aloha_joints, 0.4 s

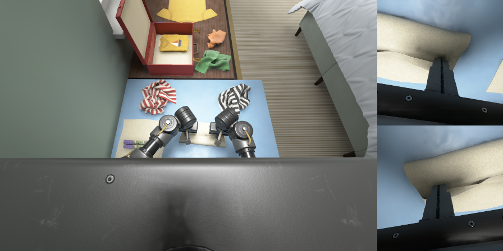R joints 0 -2 -8 94 -33 -95 48, 394 -158 837, 1 0 -100, 12 99 0, 2. L joints 11 -5 -35 80 -23 -88 51, 415 10 838, 8 -1 -100, 13 99 0, 2. Torso joints 945. Base. Head 0 66. Camera 109 0 1617, 41 0 -91, 0 -100 0
[0.196, -0.080, -0.614, 1.401, -0.394, -1.537, 0.884, 0.02, 0.006, -0.040, -0.140, 1.634, -0.573, -1.651, 0.836, 0.02, 0.945, 0.000, 0.000, 0.000, -0.001, 1.153]

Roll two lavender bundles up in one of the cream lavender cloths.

[0.177, -0.063, -0.564, 1.425, -0.397, -1.541, 0.871, 0.02, 0.049, -0.044, -0.193, 1.577, -0.566, -1.642, 0.847, 0.02, 0.945, 0.000, 0.000, 0.000, -0.002, 1.153]
